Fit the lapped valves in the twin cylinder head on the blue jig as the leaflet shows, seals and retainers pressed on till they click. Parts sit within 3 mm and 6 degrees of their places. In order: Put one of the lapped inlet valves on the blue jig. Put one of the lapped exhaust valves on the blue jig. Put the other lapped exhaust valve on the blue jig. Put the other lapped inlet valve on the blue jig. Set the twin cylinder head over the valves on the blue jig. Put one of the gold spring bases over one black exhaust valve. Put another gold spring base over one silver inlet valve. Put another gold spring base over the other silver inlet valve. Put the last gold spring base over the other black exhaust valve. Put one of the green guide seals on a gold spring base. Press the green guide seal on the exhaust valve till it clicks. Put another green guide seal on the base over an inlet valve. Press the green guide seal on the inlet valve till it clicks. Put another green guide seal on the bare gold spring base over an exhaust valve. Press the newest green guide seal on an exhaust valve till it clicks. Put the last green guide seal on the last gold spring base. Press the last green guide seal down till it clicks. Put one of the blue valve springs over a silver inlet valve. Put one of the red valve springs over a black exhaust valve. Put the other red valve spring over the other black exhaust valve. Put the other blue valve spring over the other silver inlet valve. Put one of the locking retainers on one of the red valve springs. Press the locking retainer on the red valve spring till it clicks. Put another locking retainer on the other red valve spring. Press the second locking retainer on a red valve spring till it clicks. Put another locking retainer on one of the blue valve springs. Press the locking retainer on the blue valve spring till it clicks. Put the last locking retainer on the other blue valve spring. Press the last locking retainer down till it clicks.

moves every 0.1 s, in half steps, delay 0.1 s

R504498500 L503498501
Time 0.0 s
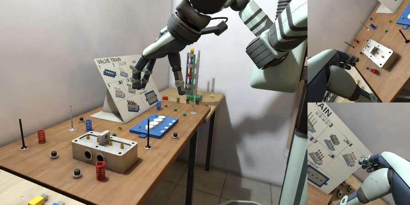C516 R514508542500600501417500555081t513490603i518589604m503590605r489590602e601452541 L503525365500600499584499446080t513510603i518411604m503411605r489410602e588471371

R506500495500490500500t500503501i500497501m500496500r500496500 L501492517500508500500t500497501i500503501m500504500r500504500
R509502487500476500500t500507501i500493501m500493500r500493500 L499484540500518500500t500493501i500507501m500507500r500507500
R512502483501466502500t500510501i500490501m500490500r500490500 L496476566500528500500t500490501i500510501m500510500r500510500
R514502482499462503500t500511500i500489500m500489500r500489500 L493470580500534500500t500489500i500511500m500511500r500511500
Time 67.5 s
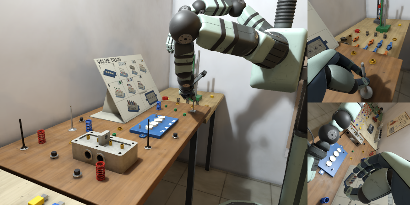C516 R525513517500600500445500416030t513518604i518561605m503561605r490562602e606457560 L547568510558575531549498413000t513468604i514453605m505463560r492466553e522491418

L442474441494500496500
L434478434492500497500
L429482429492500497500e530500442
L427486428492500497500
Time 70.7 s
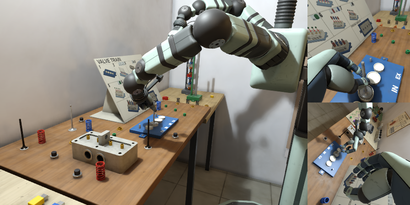C516 R525513517500600500445500416030t513518604i518561605m503561605r490562602e606457560 L499567460558576529549496413000t513468604i514454605m505463560r492466553e535493391

Lt500499500
Lt500501500i500499500
hold
Lt500501500i500499500
Lt500501500i500498500
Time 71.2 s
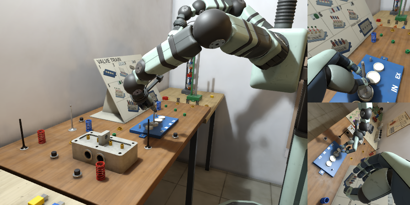C516 R525513517500600500445500416030t513518604i518561605m503561605r490562602e606457560 L499567460558576529549496413000t513470604i514453605m505463560r492466553e535493391

Lt500503500i499496500
Lt500507500i499493500m500500501r500500501
Lt500507500i499493500m500500502
Lt500506500i500494500r500500502
hold
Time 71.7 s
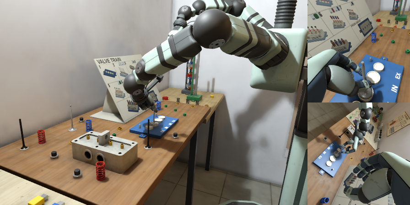C516 R525513517500600500445500416030t513518604i518561605m503561605r490562602e606457560 L499567460558576529549496413007t513475604i513447605m505463560r492466554e535493391

Lm500500501
L502494499
L490480493
L481462487500498500500
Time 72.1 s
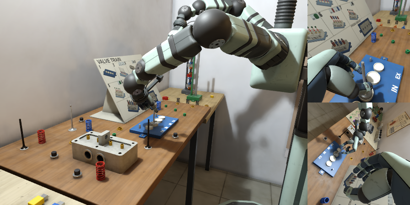C516 R525513517500600500445500416030t513518604i518561605m503561605r490562602e606457560 L499567460558576529549496413012t513478604i513444605m505463562r492466555e535492391

L482438486501494502500
L495420489503490501500e528494469
L528428502504486500500e542530447
L562448515504484500500e550588437
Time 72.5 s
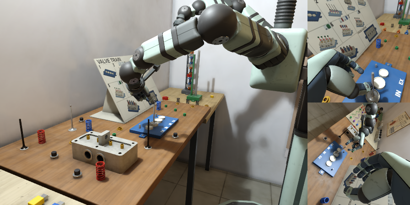C516 R525513517500600500445500416030t513518604i518561605m503561605r490562602e606457560 L496553458556576534554497416012t513478604i513444605m505463562r492466555e541493384

L585470526504486500500e547642449
L592486527503490501500e543642473
L580500520500492500500e540594486
L560502516500492500500e531548490
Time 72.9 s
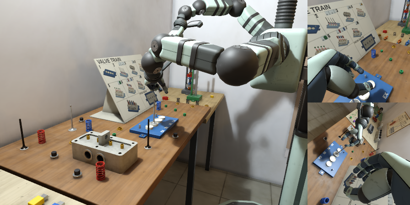C516 R525513517500600500445500416030t513518604i518561605m503561605r490562602e606457560 L511548463552575541562500421012t513478604i513444605m505463562r492466555e549516377

L536498510e519520493
L517498503e505504497
Le499494498
hold
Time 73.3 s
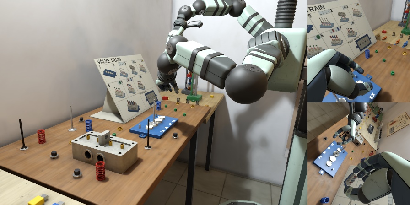C516 R525513517500600500445500416030t513518604i518561605m503561605r490562602e606457560 L519548465551575543565500424012t513478604i513444605m505463562r492466555e553523376

hold
hold
B499503499
B498509497
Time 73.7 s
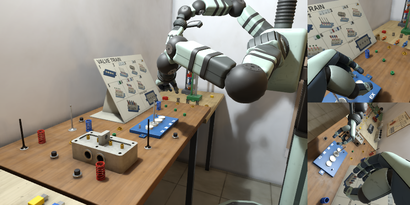C516 R525513517500600500445500416030t513518604i518561605m503561605r490562602e606457560 L519549465551575543564500423012t513478604i513444605m505463562r492466555e553522375

B496516494
B494524491
B493531488
B491537485
